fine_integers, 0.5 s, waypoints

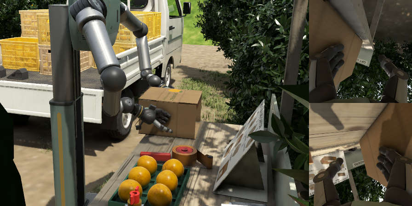R 420 -89 92, 82 33 -46, -26 94 22, 88, tips 0 -54 145, 23 53 147, 0 51 147, -23 50 147. L 464 302 77, 73 -50 -46, 46 86 -22, 87, tips 0 55 145, 23 -48 147, 0 -50 147, -23 -51 147. Base. Camera 543 -1744 683, -11 95 -28, 99 12 3
41968,-8928,9246,-1423,20685,3937,8801,0,-5431,14501,2303,5259,14668,0,5140,14656,-2303,5017,14673,46377,30151,7704,3698,20541,-5243,8727,0,5535,14455,2303,-4805,14677,0,-4963,14655,-2303,-5080,14654,0,0,0

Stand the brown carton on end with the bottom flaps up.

42267,-8787,12807,-635,23077,4475,9009,0,-5397,14500,2303,5331,14658,0,5431,14669,-2303,5493,14681,46789,29311,11275,3485,23089,-5808,9296,0,5477,14411,2303,-5684,14616,0,-5564,14689,-2303,-5414,14660,4,-1,1
